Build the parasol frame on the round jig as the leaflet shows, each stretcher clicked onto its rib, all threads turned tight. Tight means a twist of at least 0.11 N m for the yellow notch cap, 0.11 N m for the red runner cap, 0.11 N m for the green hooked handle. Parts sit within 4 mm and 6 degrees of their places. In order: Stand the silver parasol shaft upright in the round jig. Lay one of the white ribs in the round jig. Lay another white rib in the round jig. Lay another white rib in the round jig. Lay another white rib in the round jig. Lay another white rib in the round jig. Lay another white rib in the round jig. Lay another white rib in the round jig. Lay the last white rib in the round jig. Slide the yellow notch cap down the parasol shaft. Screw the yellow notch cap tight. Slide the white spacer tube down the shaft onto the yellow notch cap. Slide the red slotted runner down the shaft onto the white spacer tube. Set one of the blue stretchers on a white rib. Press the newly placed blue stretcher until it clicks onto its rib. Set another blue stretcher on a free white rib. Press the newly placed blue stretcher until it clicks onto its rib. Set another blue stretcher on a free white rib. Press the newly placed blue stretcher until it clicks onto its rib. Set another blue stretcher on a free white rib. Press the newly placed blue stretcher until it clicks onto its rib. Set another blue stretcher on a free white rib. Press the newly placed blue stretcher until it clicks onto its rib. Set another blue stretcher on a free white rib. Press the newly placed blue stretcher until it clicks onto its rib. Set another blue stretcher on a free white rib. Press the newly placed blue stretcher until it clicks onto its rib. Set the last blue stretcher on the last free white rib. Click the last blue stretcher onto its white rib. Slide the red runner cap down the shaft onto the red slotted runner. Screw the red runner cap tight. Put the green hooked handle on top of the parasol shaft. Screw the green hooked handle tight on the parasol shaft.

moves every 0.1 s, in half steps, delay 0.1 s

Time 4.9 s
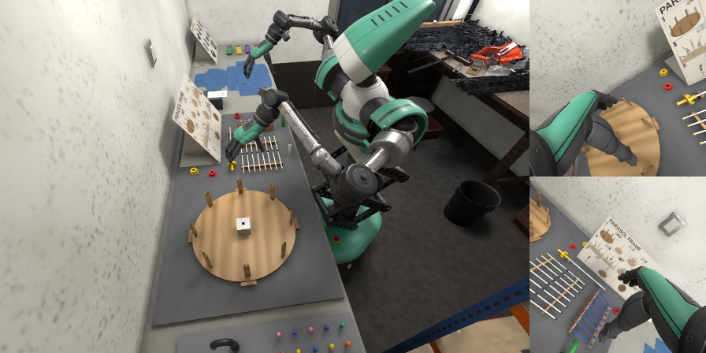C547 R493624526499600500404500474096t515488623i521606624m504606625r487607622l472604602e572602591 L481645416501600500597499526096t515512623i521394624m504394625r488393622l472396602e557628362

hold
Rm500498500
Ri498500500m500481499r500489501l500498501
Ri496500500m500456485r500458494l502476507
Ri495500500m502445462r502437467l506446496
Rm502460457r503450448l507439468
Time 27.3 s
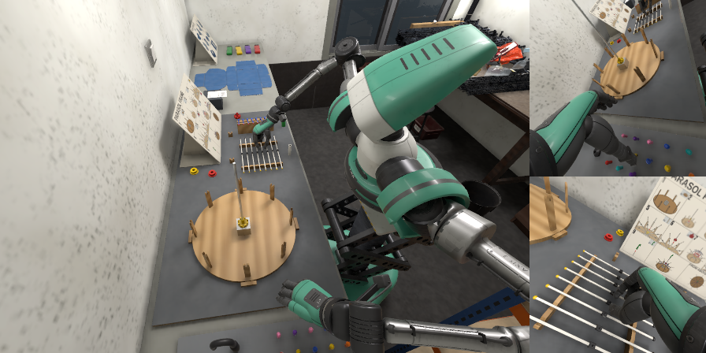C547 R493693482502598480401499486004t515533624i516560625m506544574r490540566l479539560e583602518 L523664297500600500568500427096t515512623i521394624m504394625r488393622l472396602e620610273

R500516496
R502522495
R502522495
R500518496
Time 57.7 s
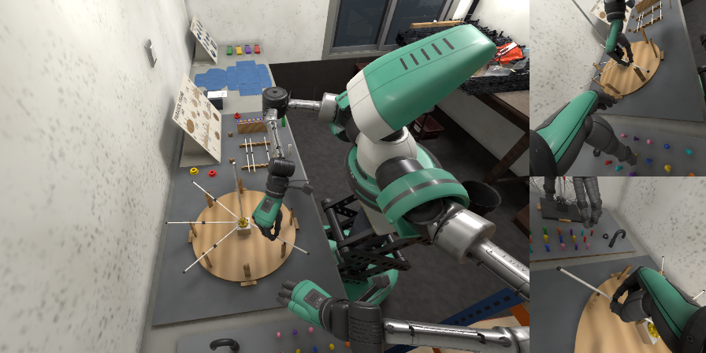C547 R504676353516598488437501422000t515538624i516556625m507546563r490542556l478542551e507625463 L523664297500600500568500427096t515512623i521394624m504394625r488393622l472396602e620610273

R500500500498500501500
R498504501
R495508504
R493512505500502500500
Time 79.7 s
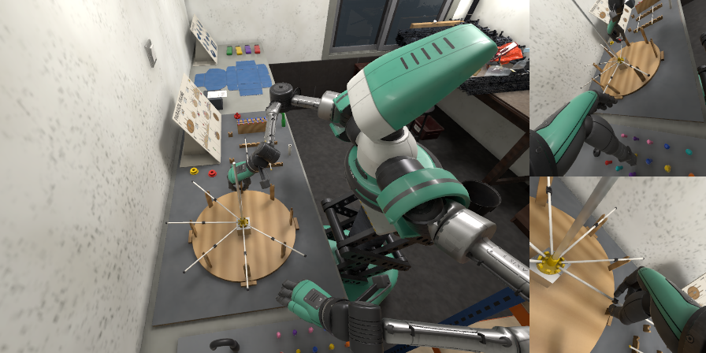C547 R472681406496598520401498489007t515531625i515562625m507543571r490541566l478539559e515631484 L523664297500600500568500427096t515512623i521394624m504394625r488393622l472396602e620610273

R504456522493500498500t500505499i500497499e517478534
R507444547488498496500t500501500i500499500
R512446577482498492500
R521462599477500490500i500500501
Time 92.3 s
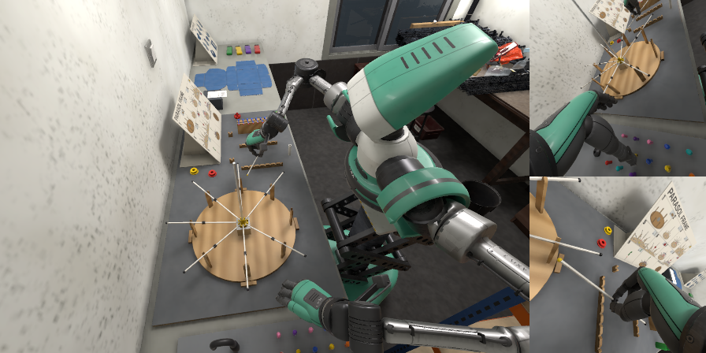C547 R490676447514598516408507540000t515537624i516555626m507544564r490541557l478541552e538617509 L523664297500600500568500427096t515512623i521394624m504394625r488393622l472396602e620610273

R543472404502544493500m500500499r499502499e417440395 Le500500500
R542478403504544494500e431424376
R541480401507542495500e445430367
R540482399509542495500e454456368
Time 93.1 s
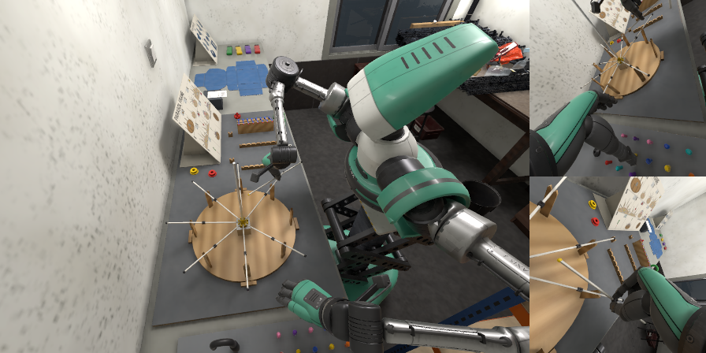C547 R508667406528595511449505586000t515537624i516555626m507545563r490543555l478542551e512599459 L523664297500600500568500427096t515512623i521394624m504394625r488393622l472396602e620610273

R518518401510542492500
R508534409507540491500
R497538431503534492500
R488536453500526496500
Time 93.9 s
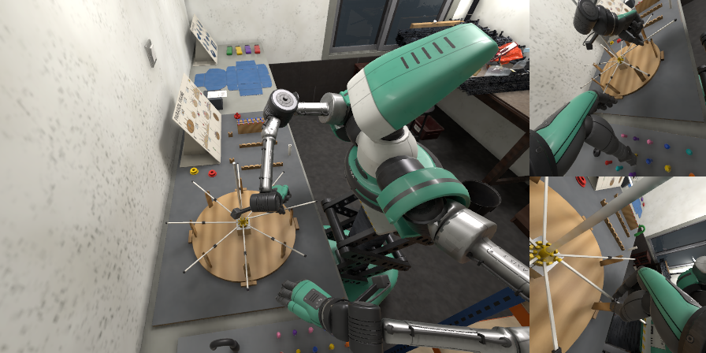C547 R512676378541591504490500600000t515537624i516555626m507545563r490543555l478542551e510610429 L523664297500600500568500427096t515512623i521394624m504394625r488393622l472396602e620610273

R496504500502500499500
R493510498504500500500t503510497
R491514499504500500500e504500483
R494514500504498500500e504500483
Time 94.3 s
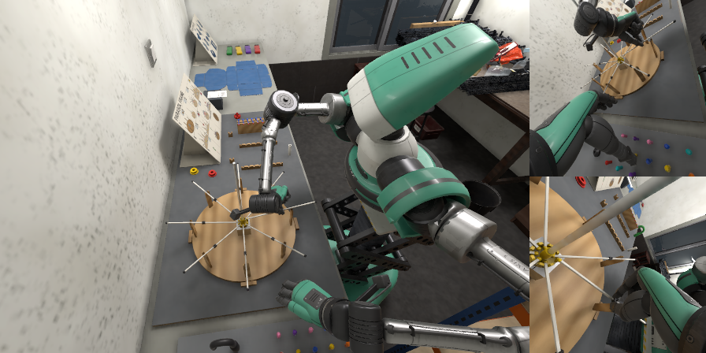C547 R511677378540591506490498599000t515537624i516555626m507545563r490543555l478542551e511611428 L523664297500600500568500427096t515512623i521394624m504394625r488393622l472396602e620610273

R496514500504498500500e504504488
R498514501
R498514501
R500512500t500507498i501492497
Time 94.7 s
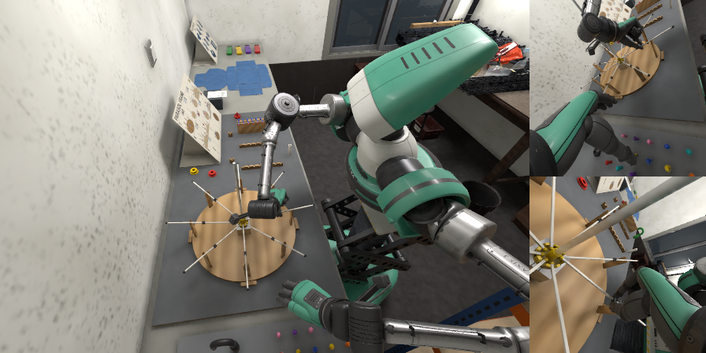C547 R510680378540591509489495599000t516537624i516555626m507545563r490543555l478542551e511612425 L523664297500600500568500427096t515512623i521394624m504394625r488393622l472396602e620610273

R500506500t500502499i500497499
Rt501499500i500501500
Rt501499500i500501500
Rt501498500i500502500
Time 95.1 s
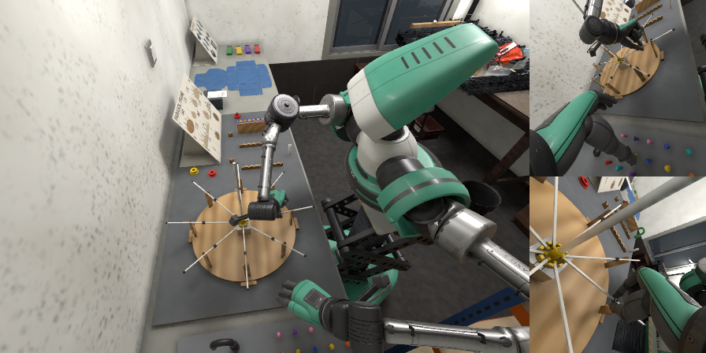C547 R509682378540591509489495599000t515536624i516556626m507545563r490543555l478542551e511613425 L523664297500600500568500427096t515512623i521394624m504394625r488393622l472396602e620610273

Rt501498500i500502500
Rt500495500i499506500m500500502r500499501l500499501
Rt499496500m500500504r500499502
Rt499498500m500499504r500498506l501498505
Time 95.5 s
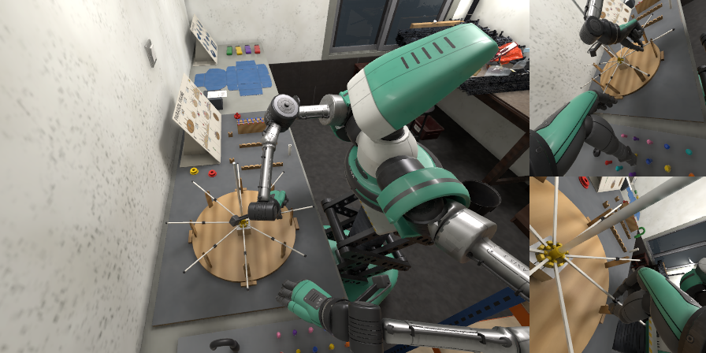C547 R509682378540591509489495599004t516533624i516559626m507545563r490543556l478542551e511613425 L523664297500600500568500427096t515512623i521394624m504394625r488393622l472396602e620610273

Ri500501500m500499507r500499504l501499503
Rm500500504r500499507l501499506
Rm500501504r500499505
Rm500500502r500499504l500499504
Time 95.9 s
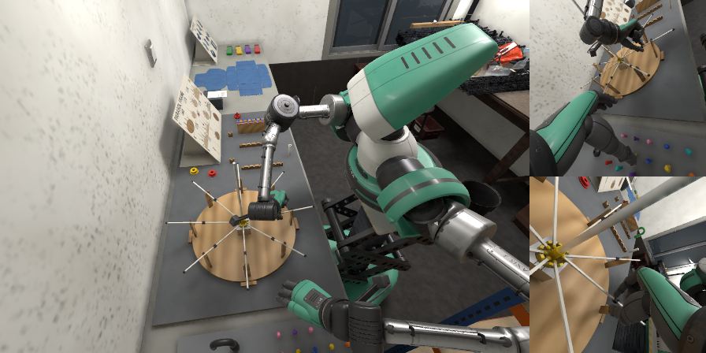C547 R510682378540591509489495599007t515531624i515563626m507544570r490541561l478540556e511613425 L523664297500600500568500427096t515512623i521394624m504394625r488393622l472396602e620610273

Rm500500502
Rm500500502r500500501
Rl501500500
R501498502498500501500m499500501e495508504
R501498502497500503500e494510511
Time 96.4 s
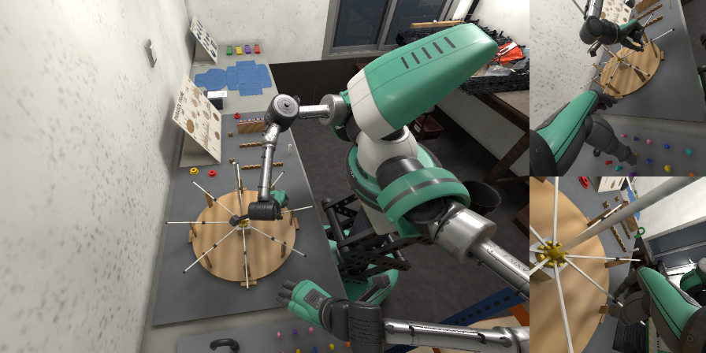C547 R509682378540591509489495599007t515531624i515563626m507544573r490540566l478539560e511613425 L523664297500600500568500427096t515512623i521394624m504394625r488393622l472396602e620610273

R501498502495498504500e493508516
R501498502493498503500e493506516
R500498500493498503500e494506517
Re496506512
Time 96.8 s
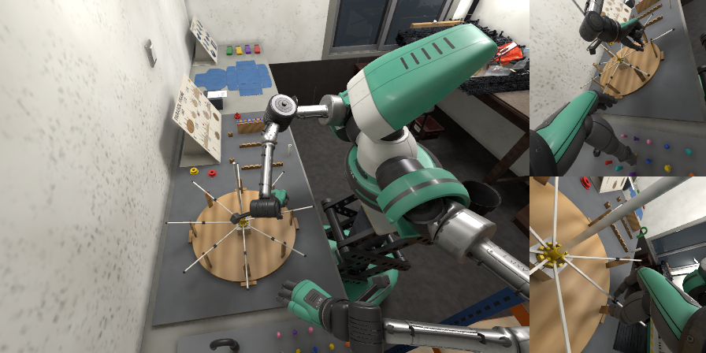C547 R509682378538592506488499599007t515531624i516563626m506544574r490540566l479539559e510614428 L523664297500600500568500427096t515512623i521394624m504394625r488393622l472396602e620610273

R500498500499500503500
hold
hold
Rt500503500i500495500
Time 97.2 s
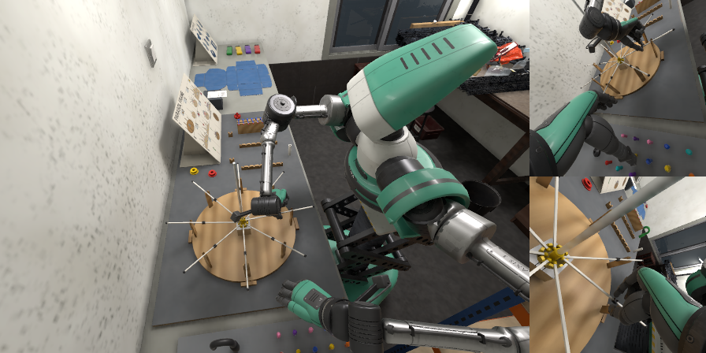C547 R509681378537593504488500599007t515531624i516563626m506544574r490540566l479539559e509615430 L523664297500600500568500427096t515512623i521394624m504394625r488393622l472396602e620610273

Rt500505500i501493500
Rt500505500i501493500
Rt500505500i501493499
Rt500505500i500496500
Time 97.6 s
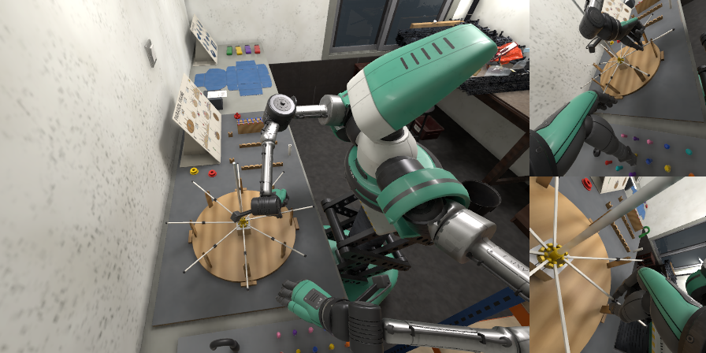C547 R509681378537593504488500599000t515536625i516557626m506544574r490540566l479539559e509615430 L523664297500600500568500427096t515512623i521394624m504394625r488393622l472396602e620610273

Rt500503499i500495498
Rt500507497i501490496m501499498r500500498l500501498
Rt501509497i502489496m501500497r500500497l501500497
Rt501509497m500500497r500500497l501500497
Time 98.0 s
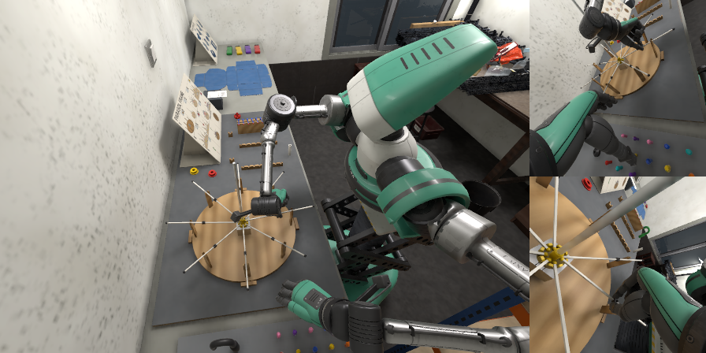C547 R509681378537593504488500599000t515536624i516555626m506544573r490540565l479539558e509615430 L523664297500600500568500427096t515512623i521394624m504394625r488393622l472396602e620610273

R500494500m500500497r500500497l501500497
R500486500m500500497r500500497
R503480501499500498500t501508497m500500497r500500497l500500498e503484501
R505478502500498496500m500500497r500500497l500500498e504480500
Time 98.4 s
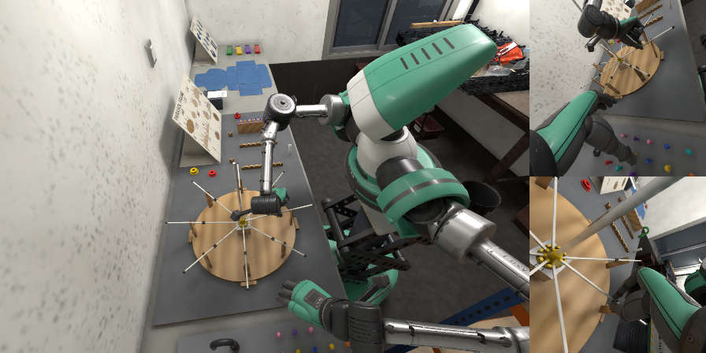C547 R509679378537593504488500599000t515537624i516555626m506544569r490540561l479539555e509614430 L523664297500600500568500427096t515512623i521394624m504394625r488393622l472396602e620610273

R509482501500498496500e504482500
R509488501500498496500i501491497m500500497r500501497l500501498e504486499
R506494500500498496500e503492497
hold
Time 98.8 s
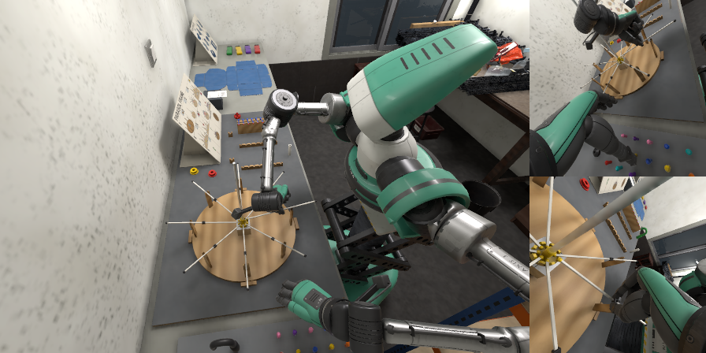C547 R511676378540592505487501599000t515536624i516554626m506544565r490541558l479540552e510611430 L523664297500600500568500427096t515512623i521394624m504394625r488393622l472396602e620610273

Rm500501498r500501499l500501499
hold
hold
R498504501503500501500r499501499l500501499
R496508500504502500500
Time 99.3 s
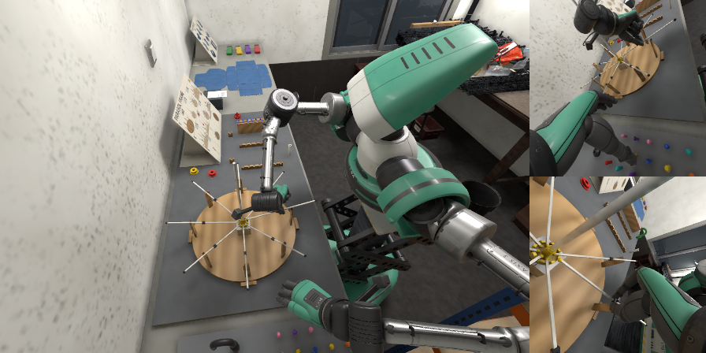C547 R511676378540591505486501599000t515536624i516554626m506545563r490542557l478541551e510610429 L523664297500600500568500427096t515512623i521394624m504394625r488393622l472396602e620610273

R494514500507504502500e505500485
R494516500507504502500e505500481
R496516500
R496514500503500501500
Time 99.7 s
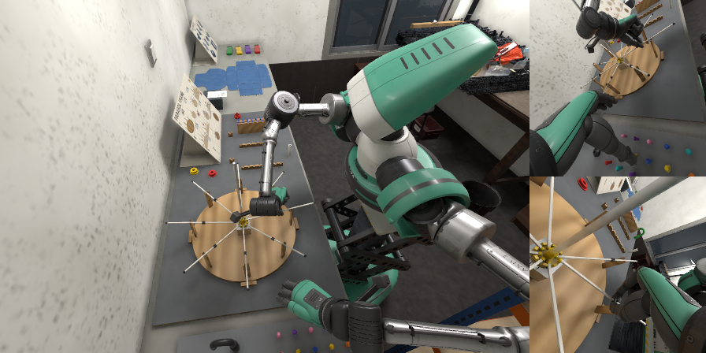C547 R510679378540591508488496599000t515536624i516554626m506545563r490542556l478542550e511611426 L523664297500600500568500427096t515512623i521394624m504394625r488393622l472396602e620610273

R498512501
R503510501t501507498i501493498r500501500
Rt500502499i500498499r500501500
R500502500t500499500i500501500r500499500
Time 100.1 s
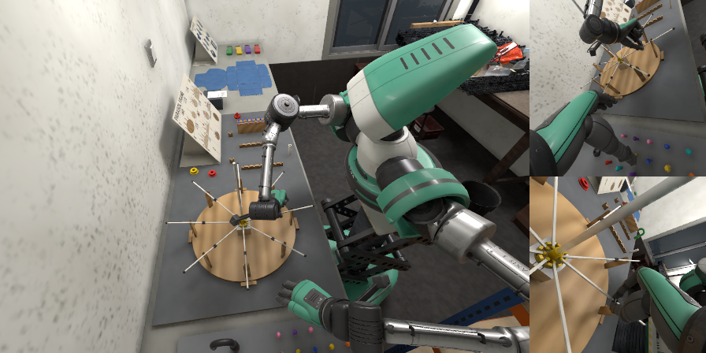C547 R510682378540591509488495599000t515536624i516554626m506545563r490542556l478542550e511612425 L523664297500600500568500427096t515512623i521394624m504394625r488393622l472396602e620610273

Rt500499500i500502500r500499500
Rt500498500i500502500
Rt500498500i499502500
Rt500495500i499506500m500500502r500500501l500499501
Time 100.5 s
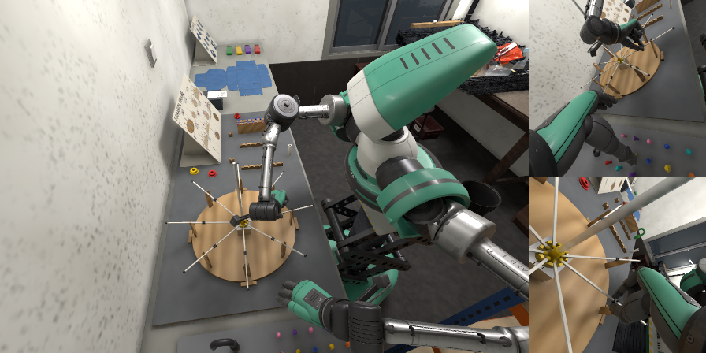C547 R510682378540591509488495599002t515534624i516556626m506545563r490542556l478542550e511613425 L523664297500600500568500427096t515512623i521394624m504394625r488393622l472396602e620610273

Rt500497500m500501504r500499504l500499503
Rt500499500m500499506l500499503
Rm500499503r500499507l501498506
Rm500498505l501499503
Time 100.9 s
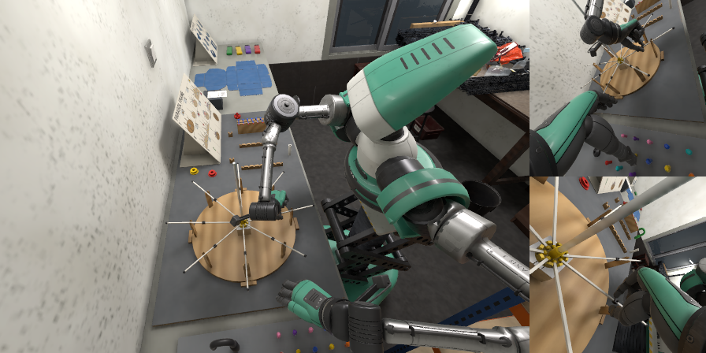C547 R510682378540591509488495599008t515531624i515562626m506545567r490541559l478541553e511613425 L523664297500600500568500427096t515512623i521394624m504394625r488393622l472396602e620610273

Rr500500504
Rm500499504r500500502l500500502
Rm500500502r500500502
Rm500500502
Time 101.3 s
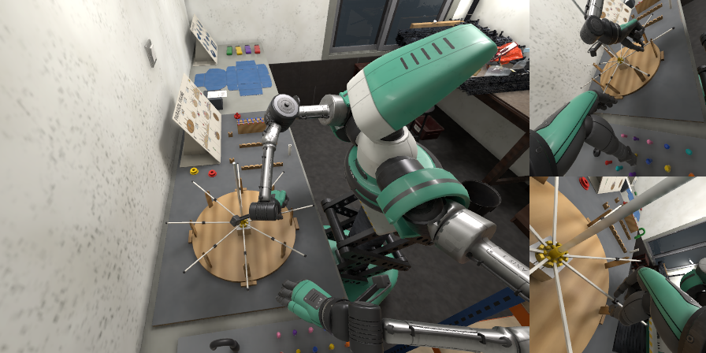C547 R510682378540591509488495599007t515531624i515562626m507543573r490540565l478539557e511613425 L523664297500600500568500427096t515512623i521394624m504394625r488393622l472396602e620610273

R500498500l501500502
R497488499
R497472497498502501500t501498500i500502499
R498440494494502507500t501492500i500508499e509456512
R497410493490504512500t500487500i500513500e512434519
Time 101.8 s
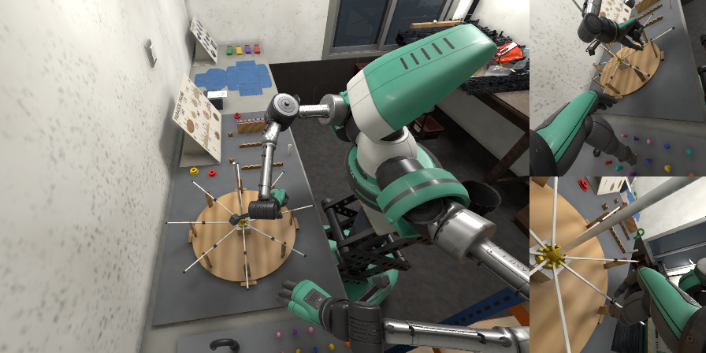C547 R509679378539592509489495599007t515531624i515563626m507543574r490540566l479539560e511611426 L523664297500600500568500427096t515512623i521394624m504394625r488393622l472396602e620610273

R492388497480506516500t500490500e523410536
R485386506472508517500e538388550
R467396521465510520500t500498500e541394572
R450420536462512519500e526434595
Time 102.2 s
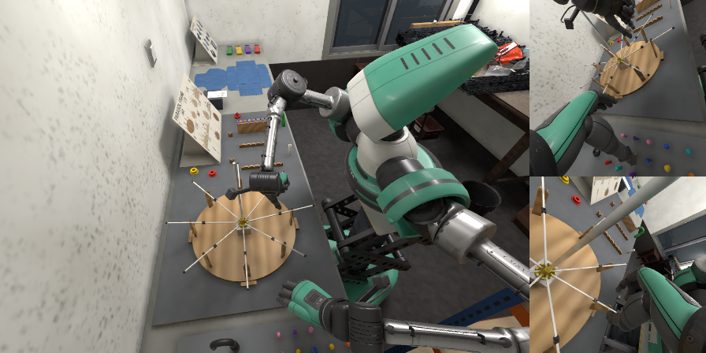C547 R507658377529596495493508599025t515519624i515575626m507543574r490540566l479539560e516593433 L523664297500600500568500427096t515512623i521394624m504394625r488393622l472396602e620610273

R432458552460512520500e501484615
R417490564460514520500
R411518570462516519500
R411534575467516521500
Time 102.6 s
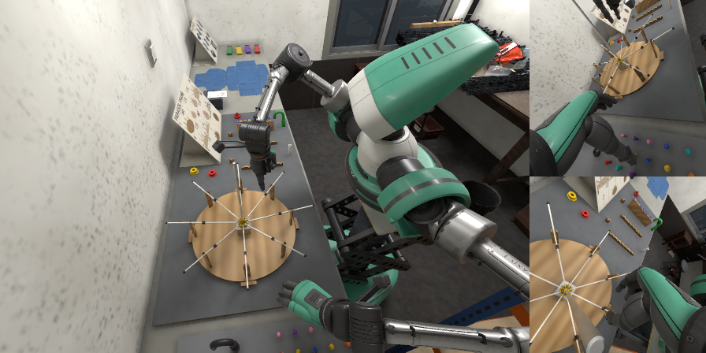C547 R493647386513593465498536593026t515518624i515575626m507543574r490540566l479539560e519586456 L523664297500600500568500427096t515512623i521394624m504394625r488393622l472396602e620610273

R410548577474518523500
R408556578483520522500
R407562576496520519500e501530540
R407566576511520517500e494522511
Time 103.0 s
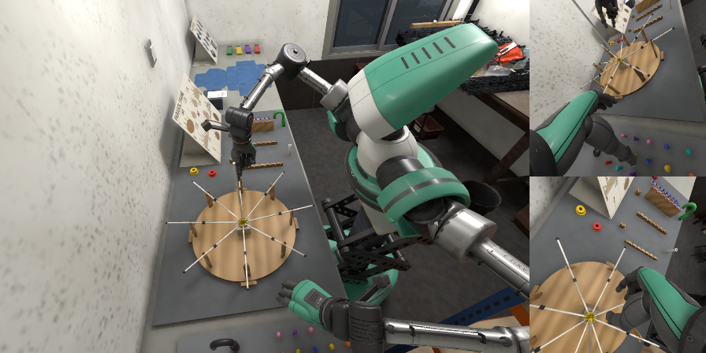C547 R473656401493584446503554584026t515518624i515575626m507543574r490540566l479539560e520594476 L523664297500600500568500427096t515512623i521394624m504394625r488393622l472396602e620610273

R408566572524520517500e483514479
R413562568532518516500
R417558564537514514500e469528452
R422556560541512512500e463546448
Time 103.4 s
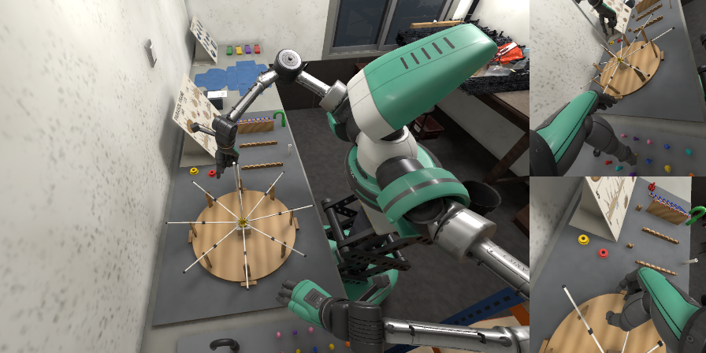C547 R453670417477589460509543590026t515518624i515575626m507543574r490540566l479539560e517598474 L523664297500600500568500427096t515512623i521394624m504394625r488393622l472396602e620610273

R422556560543512511500e461566449 Le500500500
R420558561540512510500e464582450
R416560566537512512500e471582447
R417560568534512515500e479586446
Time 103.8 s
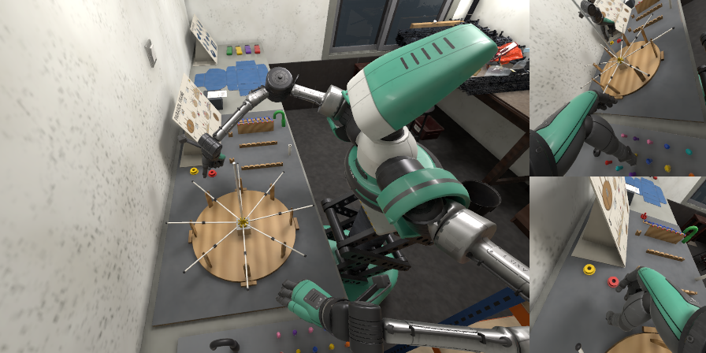C547 R435683432468594488515517597026t515518624i515575626m507543574r490540566l479539560e509611464 L523664297500600500568500427096t515512623i521394624m504394625r488393622l472396602e620610273

R429550560525508514500
R445540547515506511500
R470520527508504510500
hold
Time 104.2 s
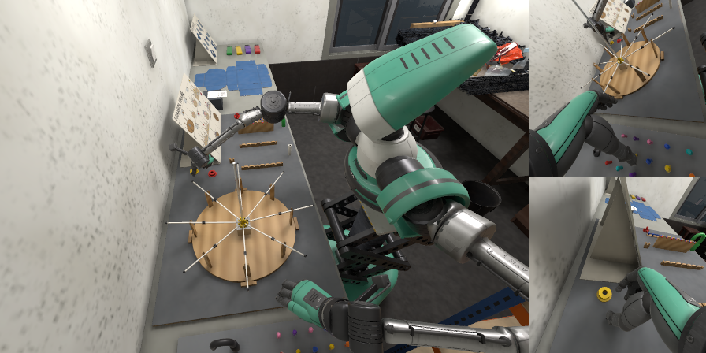C547 R420694446461592507521501598026t515518624i515575626m507543574r490540566l479539560e506626454 L523664297500600500568500427096t515512623i521394624m504394625r488393622l472396602e620610273

R499498498501500502500
hold
hold
hold
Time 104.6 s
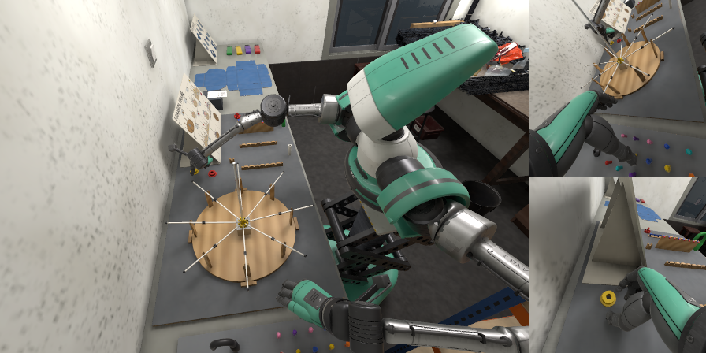C547 R418695448459591509521500598026t515518624i515575626m507543574r490540566l479539560e506628453 L523664297500600500568500427096t515512623i521394624m504394625r488393622l472396602e620610273

hold
R499502503
R495506508
R492512514
R491516514
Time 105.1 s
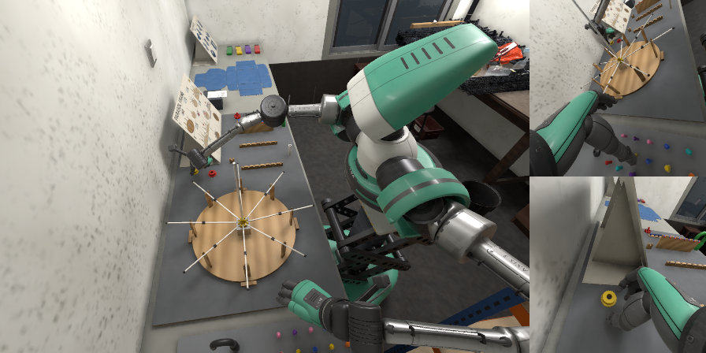C547 R418695448459591509522500598026t515518624i515575626m507543574r490540566l479539560e506628453 L523664297500600500568500427096t515512623i521394624m504394625r488393622l472396602e620610273

R492516512
R493514509
R494512507
R495510504t500503500i500497500
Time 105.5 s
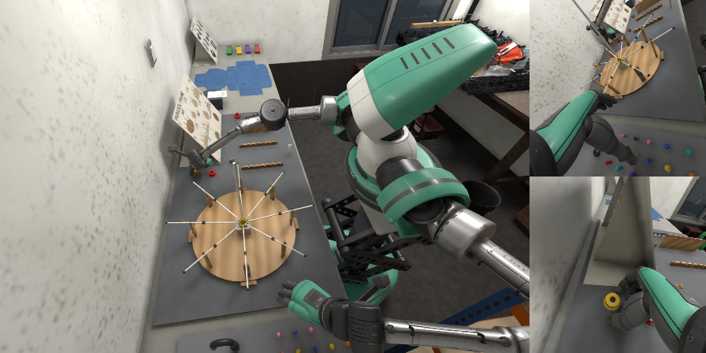C547 R416699451459591509522500598026t515518624i515575626m507543574r490540566l479539560e506631452 L523664297500600500568500427096t515512623i521394624m504394625r488393622l472396602e620610273

R496504501t500505500i500494500
Rt500505500
R500500500t500504500i500494500
Rt500504500i500494500
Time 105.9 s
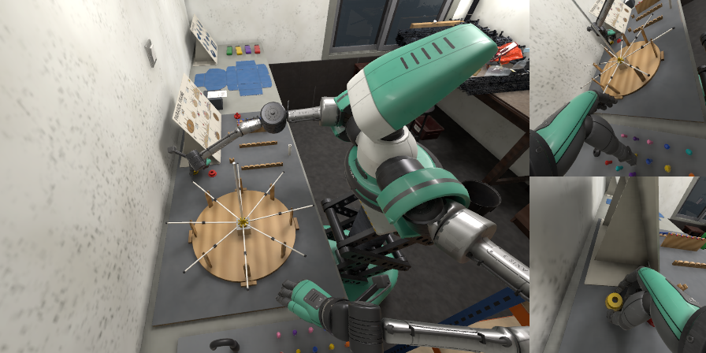C547 R415700451459591509521500598019t515522624i515571626m507543574r490540566l479539560e506633450 L523664297500600500568500427096t515512623i521394624m504394625r488393622l472396602e620610273

Rt500504500i500494500
Rt500499500i500498499
Rt500505499i500494498r500500499l500500499
Rt501511498i502489497m500500497r500500497l500500497
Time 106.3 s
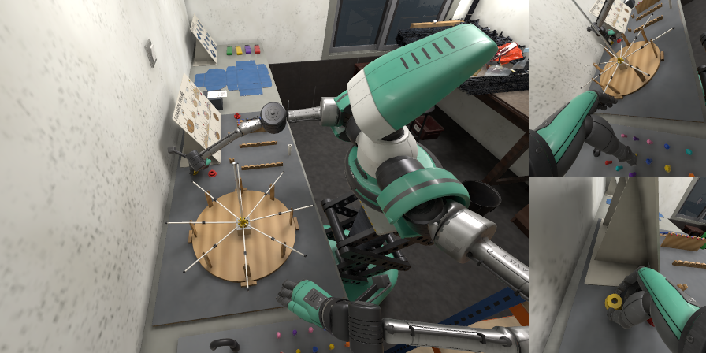C547 R415700451459591509522500598016t515524625i515567626m507543574r490540566l479539560e506633450 L523664297500600500568500427096t515512623i521394624m504394625r488393622l472396602e620610273

Rt501515496i502486496
R502498499m500500497r500500497l501500497
R500490496t501515496i501486496m500500497r500500497l501501498
R501482491m500500497l501501498
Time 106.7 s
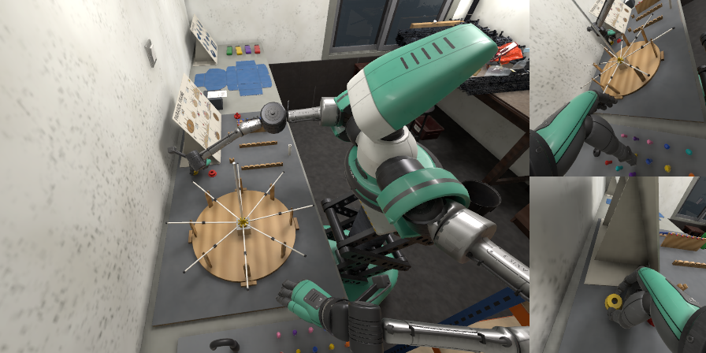C547 R415700451459591509522500598014t515526624i516565625m507543571r490540563l479539557e506633450 L523664297500600500568500427096t515512623i521394624m504394625r488393622l472396602e620610273

R503470480500498500500t501514497i502486496m500500497r500500497l500500498
R504462471500492500500
R504450455500478500500m500500497r500501497l500500498
R506442444499462498500
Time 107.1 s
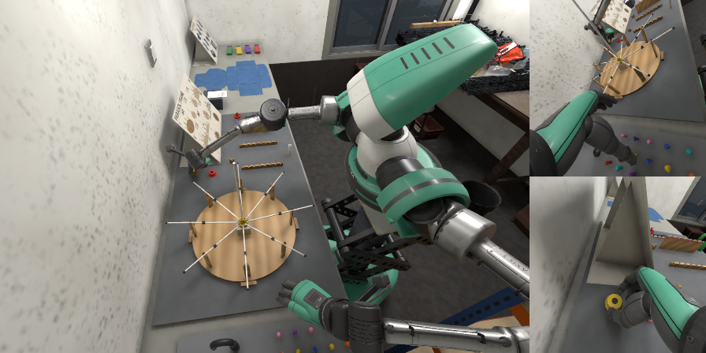C547 R416695447459591508519500598014t515526624i515565625m507543568r490540560l479540554e506629451 L523664297500600500568500427096t515512623i521394624m504394625r488393622l472396602e620610273

R511434438499448496500m500500497r500501498l500501498e507432547
R517430438500440496500e513430551
R524428439500436494500m500501498r500501498e520436557
R527426442502434493500e525446559
